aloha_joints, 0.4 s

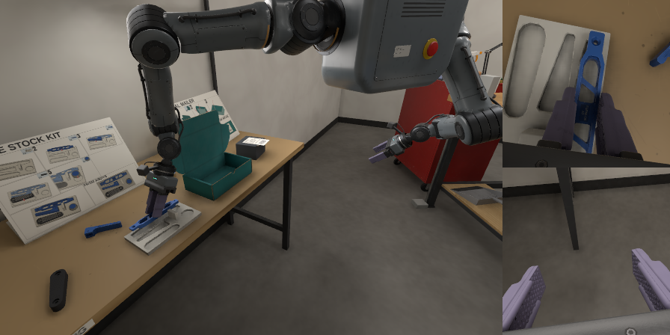R joints -44 -8 42 115 -67 -15 166, 210 -307 11, 65 35 -67, 57 -81 13, 94. L joints -19 93 -35 95 -57 -26 43, 146 687 46, -29 43 -86, 83 56 0, 25. Torso joints 494. Base. Camera -546 610 509, 83 -31 -46, -37 -93 -4
[-0.329, 1.618, -0.608, 1.663, -0.990, -0.447, 0.752, 0.26, -0.765, -0.137, 0.737, 2.007, -1.162, -0.269, 2.905, 1.00, 0.494, 0.000, 0.000, 0.000]

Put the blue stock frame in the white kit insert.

[-0.324, 1.579, -0.600, 1.629, -0.993, -0.467, 0.722, 0.00, -0.765, -0.137, 0.737, 2.007, -1.162, -0.269, 2.905, 1.00, 0.494, 0.000, 0.000, 0.000]
